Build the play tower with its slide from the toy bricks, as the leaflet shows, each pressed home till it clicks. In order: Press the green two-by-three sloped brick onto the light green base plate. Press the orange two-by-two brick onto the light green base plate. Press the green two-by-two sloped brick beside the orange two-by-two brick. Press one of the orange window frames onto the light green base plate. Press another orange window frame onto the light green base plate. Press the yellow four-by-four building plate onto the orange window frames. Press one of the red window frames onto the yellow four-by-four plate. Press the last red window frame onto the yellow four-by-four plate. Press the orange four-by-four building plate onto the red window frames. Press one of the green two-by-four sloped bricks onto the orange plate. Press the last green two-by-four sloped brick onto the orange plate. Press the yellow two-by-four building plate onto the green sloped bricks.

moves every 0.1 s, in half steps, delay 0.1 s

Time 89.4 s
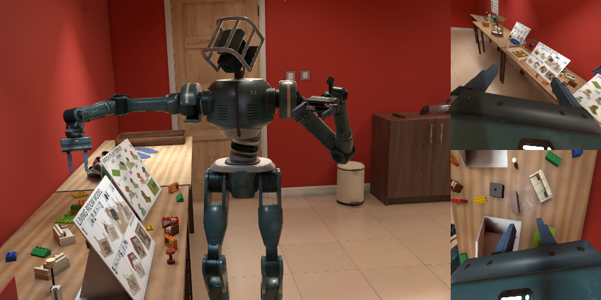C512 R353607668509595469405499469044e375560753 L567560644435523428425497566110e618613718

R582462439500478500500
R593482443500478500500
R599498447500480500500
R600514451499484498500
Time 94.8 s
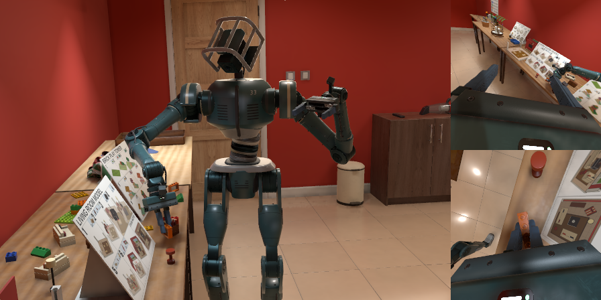C512 R435649617518594470415500447015e401588703 L567560644435523428425497566110e618613718

R435420546500510500500
R428422544500510500500
R422428544500508500500
R418432542500508500500
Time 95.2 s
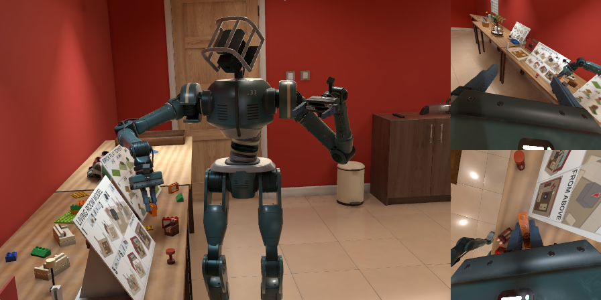C512 R421633626516594468412499453015e389580714 L567560644435522428425497566110e618613718

R413436539499508498500
R410438538499508498500
R410442538497506500500
R409444537497506500500
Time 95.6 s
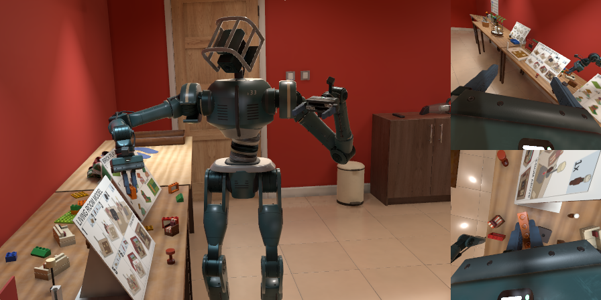C512 R402619635515593466409499458015e381573726 L567560644435523428425497566110e618613718

R406446537497506500500
R404450538497508500500
R402456542497508500500
R401462546497508500500
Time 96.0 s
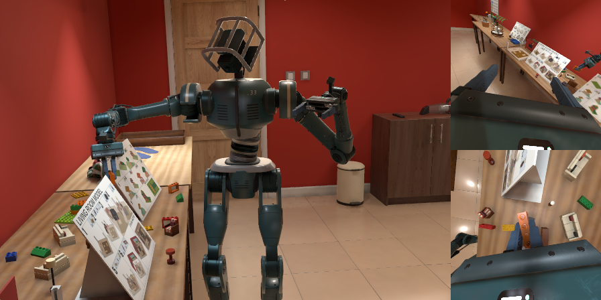C512 R385610642513592463407498462015e378568734 L567560644435523428425497566110e618613718

R402472551500510500500
R400482555501512502500
R404498559503512500500
R409516565503514500500
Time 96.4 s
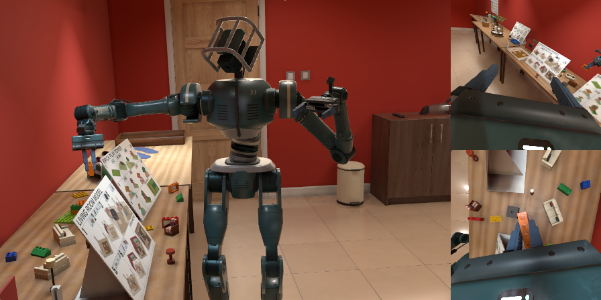C512 R362604654510592462405498470015e376563746 L567560644435523428425497566110e618613718

R417538569506516501500
R423554570506516501500
R427564566504518499500
R430570563504522499500
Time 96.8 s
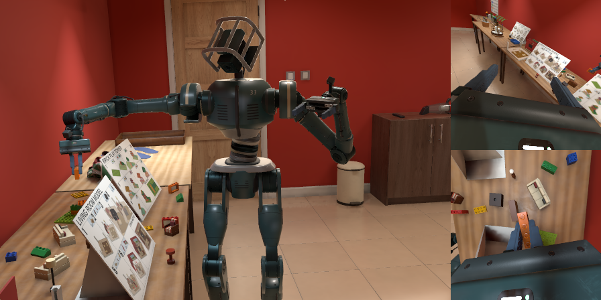C512 R347612667506593464402499479015e375561753 L567560644435523428425497566110e618613718

R435576559504524499500
R438580557503526500500
R441586551500528500500
R444590549498528501500
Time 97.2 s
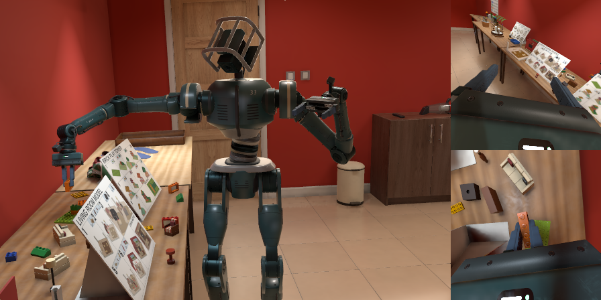C512 R333628679501594465400500497015e375560756 L567560644435523428425497566110e618613718

R446590545500528500500
R451584541500526500500
R461576535500520500500
R472566526500516503500
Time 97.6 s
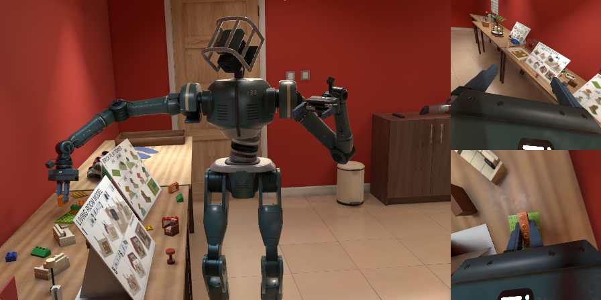C512 R322646688494593465401500516015e376564754 L567560644435523428425497566110e618613718

R486550514
R495536504500504500500
R498518501
hold
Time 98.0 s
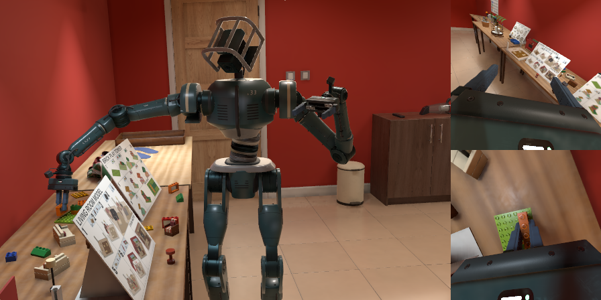C512 R319656690492593465402500522015e376571750 L567560644435523428425497566110e618613718

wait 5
R500500500
hold
R500502500
hold
hold
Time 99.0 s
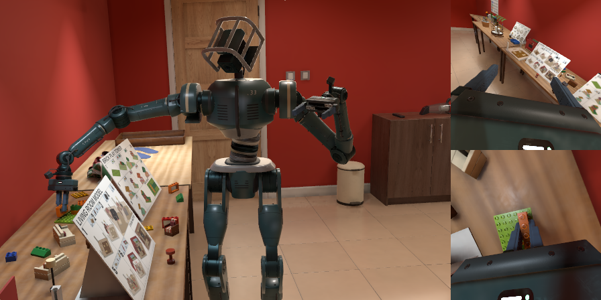C512 R319656690492593465402500522015e376571750 L567560644435523428425497566110e618613718

hold
R507502505
R515504508498500501500
R514508507
R507510502
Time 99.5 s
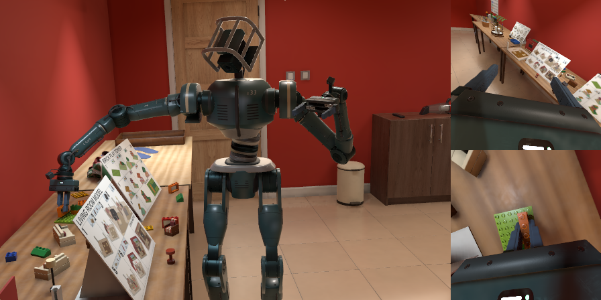C512 R321656691491593465402499522015e376569751 L567560644435523428425497566110e618613718

R503510500
R500508500
hold
hold
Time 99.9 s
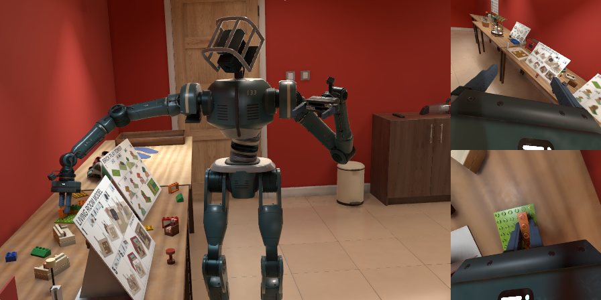C512 R322658691491593464402499522015e376570751 L567560644435523428425497566110e618613718

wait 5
R500498500
hold
hold
hold
R500502500499500498500
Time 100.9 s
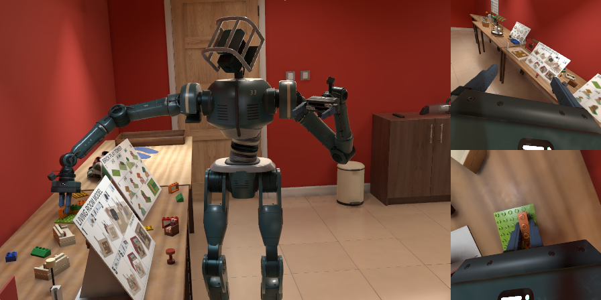C512 R321658691491593464402499522015e376570751 L567560644435523428425497566110e618613718

R500506500
R500508500
R502510499
R500510500
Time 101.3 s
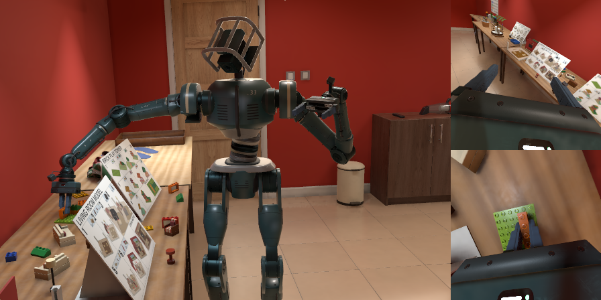C512 R321659691492593464402500522015e376571751 L567560644435523428425497566110e618613718

R500518500
R500526500502498499500
R502532499
R502534499500498500500
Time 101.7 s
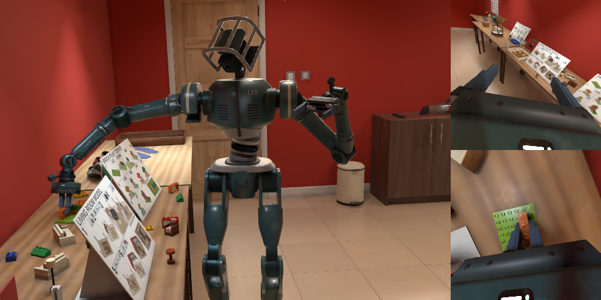C512 R321659691492593464402500522015e377572750 L568560644435522428425497566110e618613718

R503534500498500501500
R501534502
R501532502499498496500
R501524502
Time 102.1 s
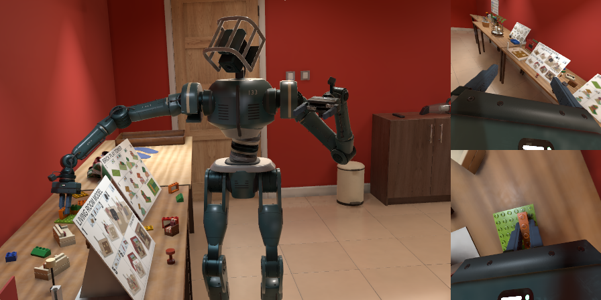C512 R321659691491592463403500523015e377572750 L568560644435522428425497566110e618613718

R503514500503498500500
R503512500
hold
hold
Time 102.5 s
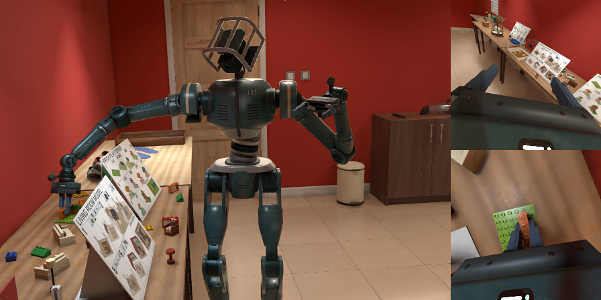C512 R321659691491592463402500522015e376571751 L567560644435522428425497566110e618613718

R501504502
R501498502
R501496502
hold
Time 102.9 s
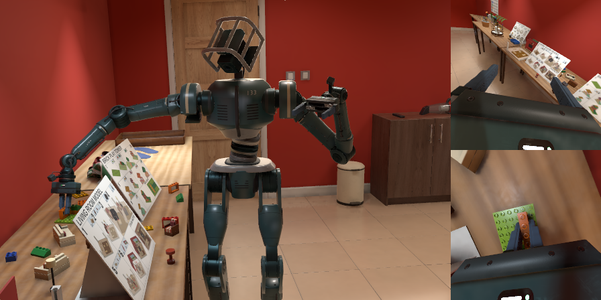C512 R321659691492593464402500522015e376570751 L566560644435523428425497566110e618613718

hold
hold
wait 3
R499498498
hold
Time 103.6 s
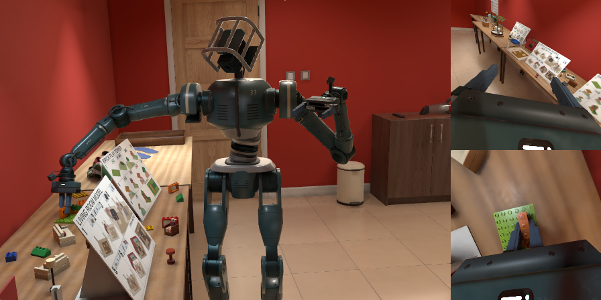C512 R321659691492593464402500522015e376570751 L567560644435523428425497566110e618613718

hold
R502504499
R502508499
R500510500
R500512500
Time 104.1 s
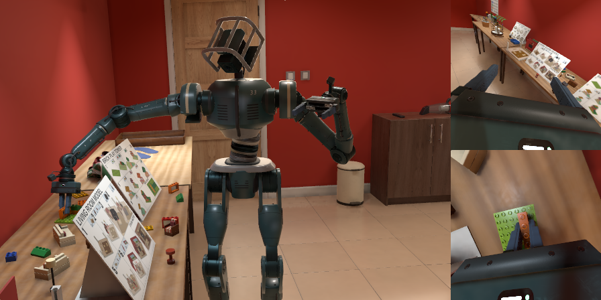C512 R322659691492593463402500522015e376571751 L567560644435523428425497566110e618613718

R501518502
R501526502
R501534502504498499500
R501536502
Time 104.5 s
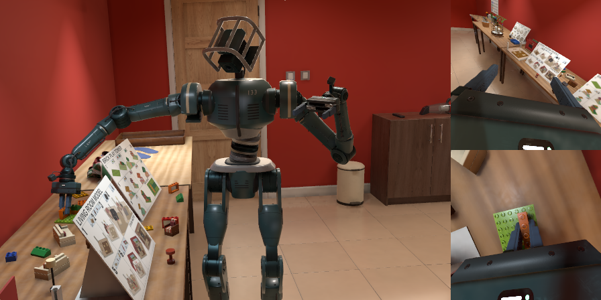C512 R321659691492592462402500522015e377572750 L567560644435522428425497566110e618613718

R501536502501500502500
R501536502502500499500
R501534502502498496500
R501524502
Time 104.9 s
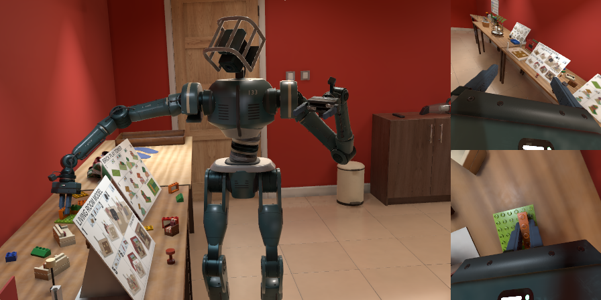C512 R321659691492592462402500522015e377572750 L568560644435522428425497566110e618613718

R501514502503498500500
R501512502
hold
hold
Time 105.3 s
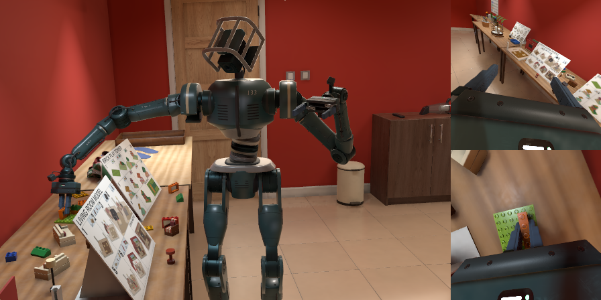C512 R321659691492592462402501522015e376571751 L567560644435522428425497566110e618613718

R501504502
R501498502
R501496502
hold
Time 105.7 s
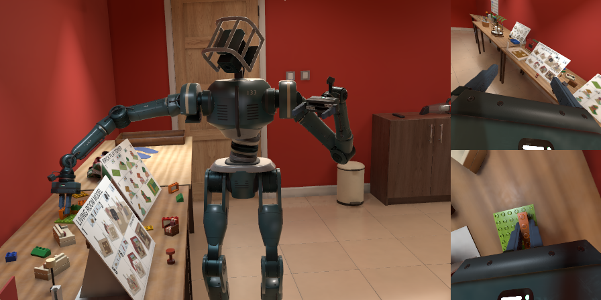C512 R321659691492593463402500521015e376571751 L567560644435523428425497566110e618613718

hold
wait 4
R500498500501500502500
hold
hold
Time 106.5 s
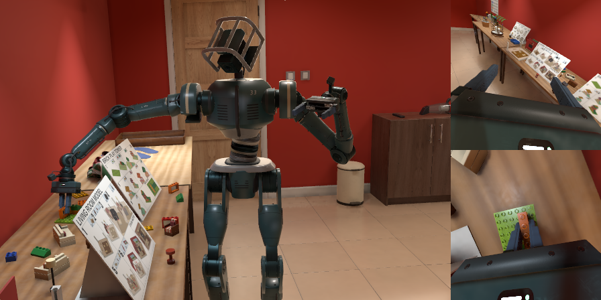C512 R322658691492593463402500521015e376570752 L567560644435523428425497566110e618613718

R501504502
R501508502499500498500
R502510499
R500512500500500500500
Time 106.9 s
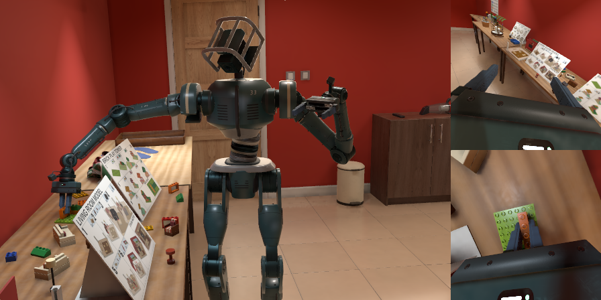C512 R322659691492593463402500521015e376570751 L567560644435523428425497566110e618613718

R500518500
R500528500504500499500
R502536499
R503538500506500501500
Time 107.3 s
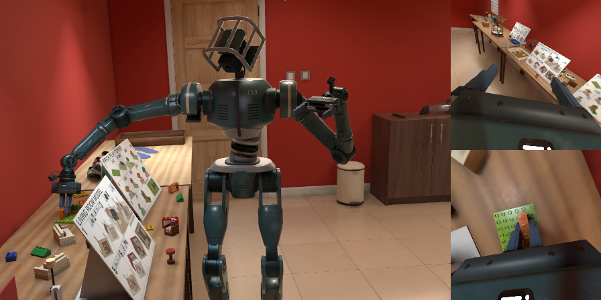C512 R322659691492592462402500522015e376571751 L567560644435522428425497566110e618613718

R503538500503500500500
hold
R503536500501498494500
R503524500502498496500
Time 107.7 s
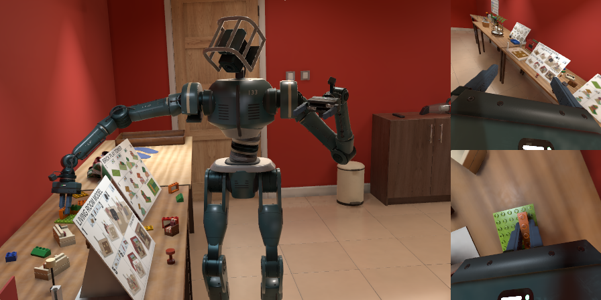C512 R321659691491592462402499522015e376572751 L568560644435522428425497566110e618613718

R503514500
R503512500
hold
hold
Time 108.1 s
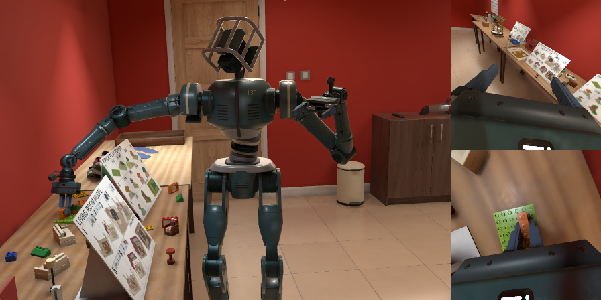C512 R321659691492592462402500522015e376571751 L567560644435522428425497566110e618613718

R503504500
R503498500
R500496500
hold
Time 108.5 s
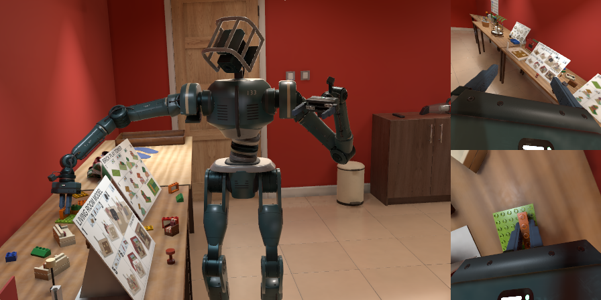C512 R322659691492593463402501521015e376571751 L566560644435523428425497566110e618613718

R500498500
hold
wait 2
R500500500501500502500
hold
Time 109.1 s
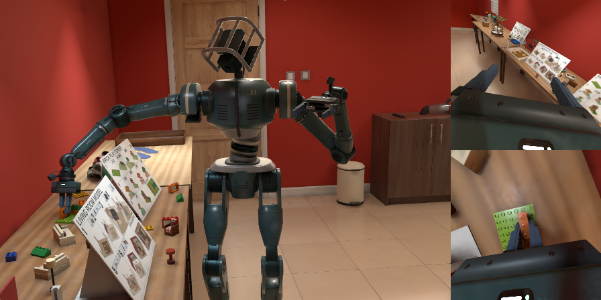C512 R322659691492592463402501521015e376570751 L567560644435523428425497566110e618613718

hold
hold
R500506500
R500512500
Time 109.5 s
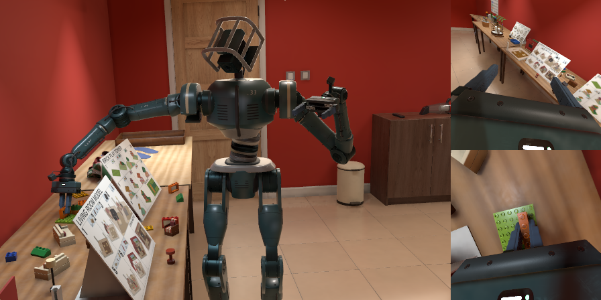C512 R322659691492593463402500521015e376570752 L567560644435523428425497566110e618613718

R500514500
R500510500
hold
hold
R500510500500500500513
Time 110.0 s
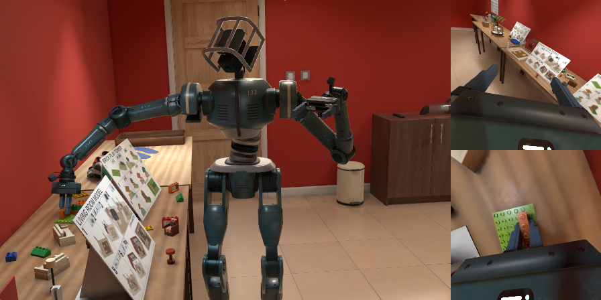C512 R322660691492592463402500521015e376571751 L567560644435522428425497566110e618613718

hold
hold
R500500500
hold
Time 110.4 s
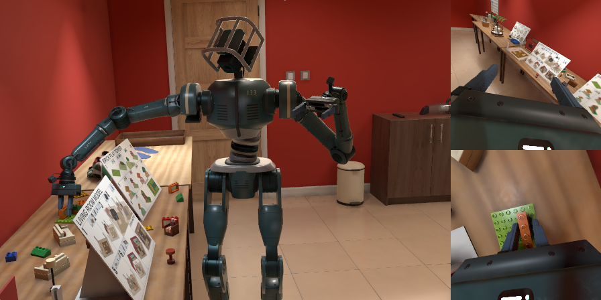C512 R322661691492592463402500521028e376572751 L567560644435523428425497566110e618613718

hold
hold
R500486500
R500468500
R498446501502500499500
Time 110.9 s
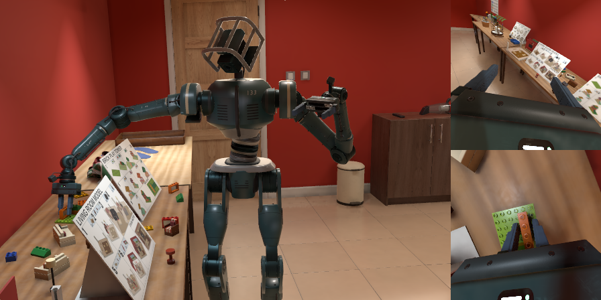C512 R322659691492592463402500521028e376571751 L567560644435523428425497566110e618613718

R500436500504500499500
R500454500516500497500
R498482501529498494500
R498500501535498492500
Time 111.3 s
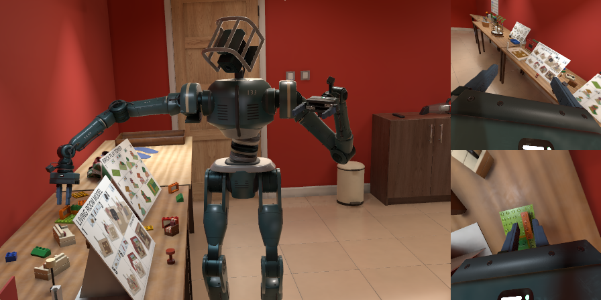C512 R322649692494596473402500521028e376567752 L567560644435522428425497566110e618613718

R497502503533500493500
R500500503527500495500
R500500503523500496500
R500500503517500499500
